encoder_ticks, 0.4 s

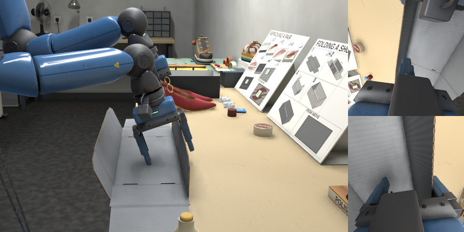R joints -24 13 82 -7 -78 -66, 549 -41 830, 32 0 -95, 95 1 32, 93. L joints -17 8 101 -6 -90 -74, 542 101 907, 35 0 -94, -94 0 -35, 0. Torso joints 733. Camera 494 -896 1158, 7 96 -27, 100 -7 2
1779,2192,2981,1963,1166,1292,93,1859,2144,3197,1983,1027,1205,0,733

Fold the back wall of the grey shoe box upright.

1778,2188,2971,1957,1192,1296,94,1981,2306,3013,2039,907,1091,0,733
